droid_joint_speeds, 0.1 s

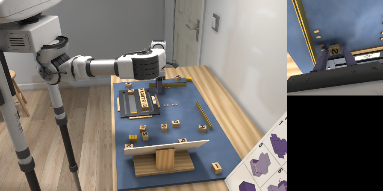R joints 11 97 -98 108 -86 80 78, 598 323 37, 0 0 -100, 30 -95 0, 43. Torso joints 657. Base. Camera 744 -839 677, -16 85 -50, 98 18 -3

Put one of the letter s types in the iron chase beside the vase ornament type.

[0.00, 0.00, 0.00, 0.00, 0.00, 0.00, 0.00, 0.78, 0.000, 0.000, 0.000, 0.00]
